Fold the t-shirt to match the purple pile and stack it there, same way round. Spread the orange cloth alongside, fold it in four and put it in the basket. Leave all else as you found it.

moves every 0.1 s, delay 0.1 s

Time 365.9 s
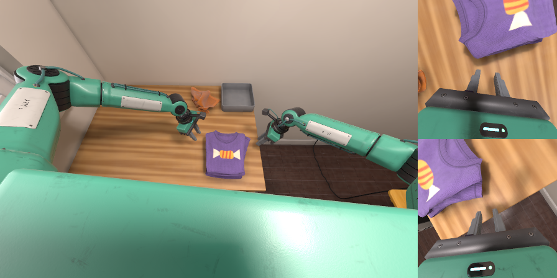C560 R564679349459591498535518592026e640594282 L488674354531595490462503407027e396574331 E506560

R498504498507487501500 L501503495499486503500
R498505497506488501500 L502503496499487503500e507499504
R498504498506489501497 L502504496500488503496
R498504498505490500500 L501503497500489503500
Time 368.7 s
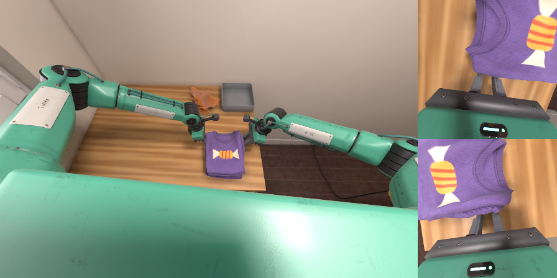C560 R545677349458591500500500600022e632597289 L498677351524597500499500400022e407577334 E506560

R494498499 L503499499
R494497499 L503499499
R494497499 L503499499
Le504498502
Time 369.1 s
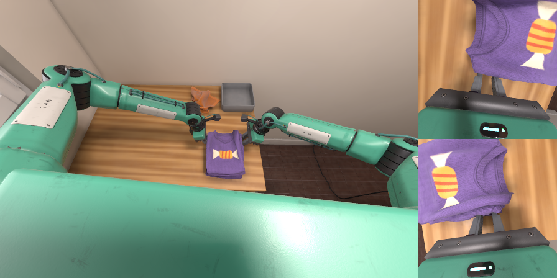C560 R543677349458591500500500600022e631597290 L499677351524597500499500400022e408577335 E506560

R498499499
hold
hold
R500499499 L499499499
R504499499 L496499499
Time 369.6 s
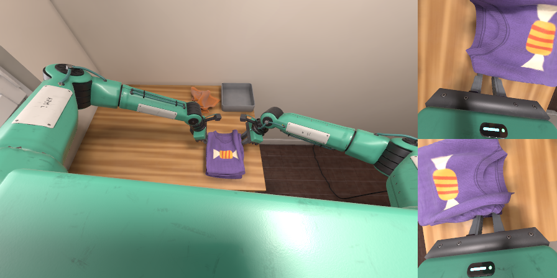C560 R542676349458591500500500600022e631597290 L499677351524597500499500400022e408576335 E506560

R508499499 L493498499
R510498499 L492498499500499500500
R511498499 L491499499
R511499499 L491499499
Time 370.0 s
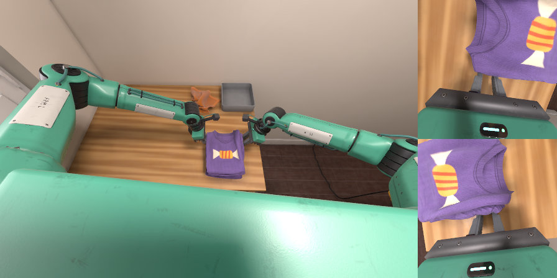C560 R545676349458591500500500600022e633596288 L497677351524597500500500400022e405576334 E506560

R510499499 L492499499
R510499499 L492498499500500499500
R511498499 L491497499
R509493499501501499500 L491492502500500501500
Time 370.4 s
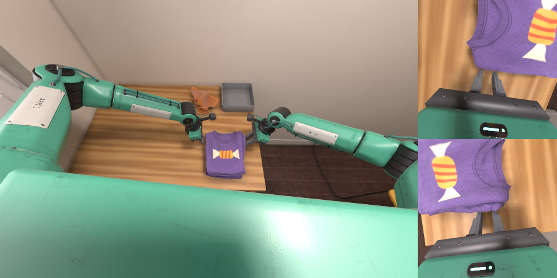C560 R550676348458591500500500600022e636595286 L493676351525597500500500400022e402575333 E506560

R506488500501501497500 L491486506500500503500
R505486500500500495500 L491483508500500503500
R505486500499500495500 L490483509500500503500
R505486500500500495500 L490483508500500503500
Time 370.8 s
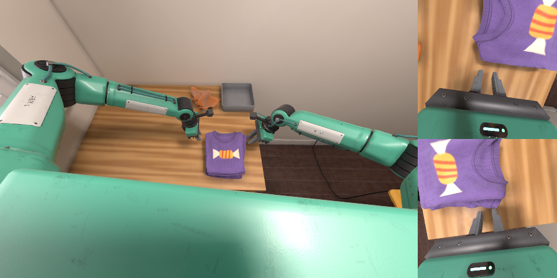C560 R553672349462593501501500600022e637592287 L489671354521598500500500400022e400570333 E506560

R506485500500500495500 L490483508500500503500e499487502
R505485499500500495500 L491483508e497486501
R505486500500500495500 L491483508500500503500
R505486500500500495500 L490484507500500503500
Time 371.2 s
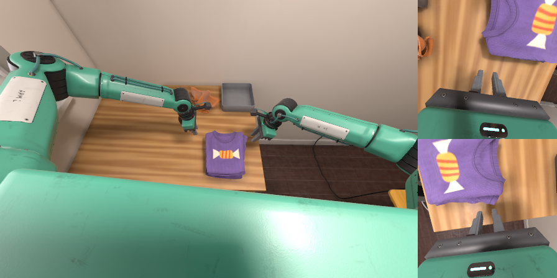C560 R556666349469595501501500600022e638588288 L485664358518598500500500400022e398565333 E506560

R505487500500499496500 L491484507500500503500
R503491499 L494490504
R501497499500500499500
hold
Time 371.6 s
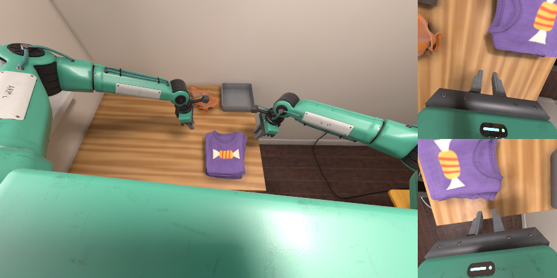C560 R558662349474596500500500600022e639586288 L483659361514599499500499400022e397562333 E506560

R499499499 L500499499
hold
hold
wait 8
R503503500500500502500 L502502497
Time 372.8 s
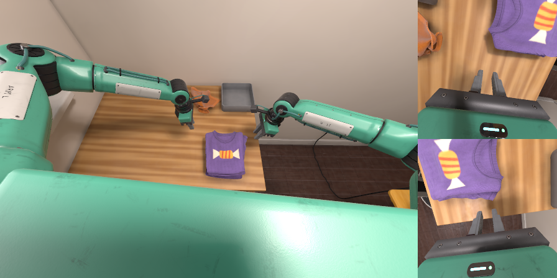C560 R557662349474597500501500600022e639586288 L483659361514599499500500400022e397562333 E506560

R505506500500500505500 L504506494
R507509500500500507500 L505508492
R507511500500500508500 L506509492500500499500
R506511500500500509500 L507510491
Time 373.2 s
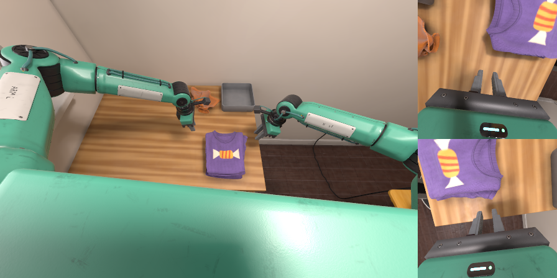C560 R560665350466594500500500600022e641588285 L484662359514599500500500400022e399564334 E506560

R505511500500500509500 L507511491
R505512500500500510500 L508512492501500499500
R503512500500500511497 L508512492
R501511500500500511500 L508512492500500499500
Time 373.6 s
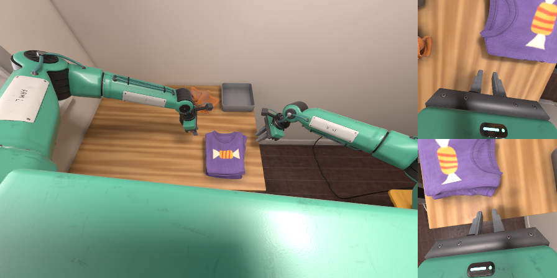C560 R562670350453588500500500600022e642592280 L488667355515599500500500400022e401568334 E506560

R499510499501500511500 L507511494e510506503
R497509499501500510500 L507511495
R496507499500500510500 L507510495500500499500
R495506499500500509500 L506509495
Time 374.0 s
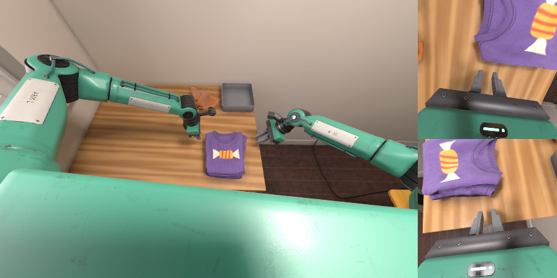C560 R561675350440580500500500600019e641597277 L491672353516599500500500400022e405571335 E506560

R494505500500501508500 L505507497501500499500
R494504499500500507500 L504506498
R493502499500500506500 L503506498
R491500499 L503503499
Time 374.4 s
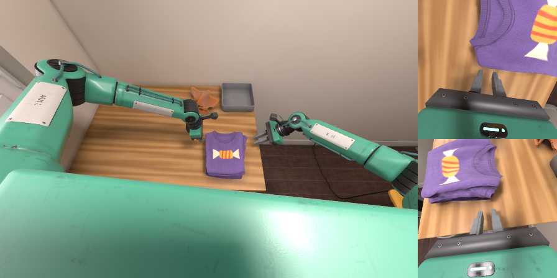C560 R559677351430572500500500600019e639602275 L493676352517598500500500400022e407574335 E506560

R488499499500500501500 L502500499
R486498499 L502499499
R486498499 L502499499
R486499499e495500508 L503499499
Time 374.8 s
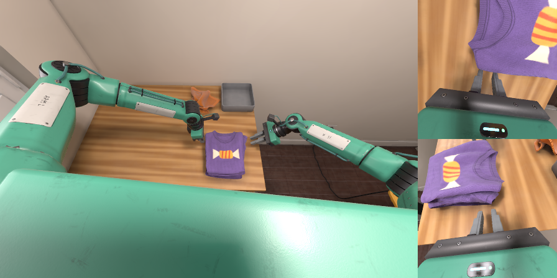C560 R554677351429570500500500600019e637603276 L495677352517598500500500400022e408574336 E506560

R486499499 L503499499
R487498499 L503499499
R487498499 L503499499
R488498499
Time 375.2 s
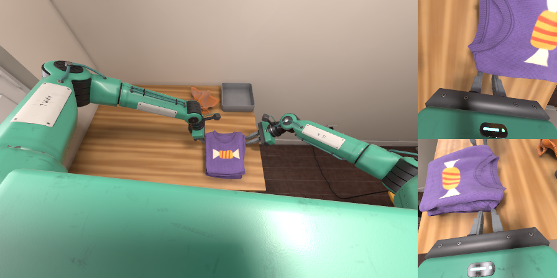C560 R549677350429571500501500600019e636603279 L496677352517599500500500400022e409575336 E506560

R490498499 L501499499
R491498499 L501499499
R491499499 L501499499
R491499499 L501499499
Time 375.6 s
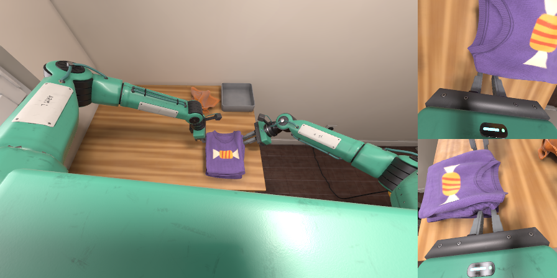C560 R545677350429571500500500600019e634603280 L497677352517599500500500400022e410575336 E506560

R491498499
R490498499 L501499499
R490499499
R490499499 L501499499
